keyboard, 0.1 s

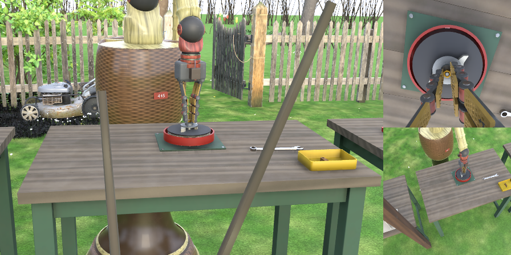R -1 366 1471, -1 100 1, 92 0 40, 12. Base. Camera 455, 0 27 96, 100 -2 0

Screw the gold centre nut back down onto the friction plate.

> e12 x5
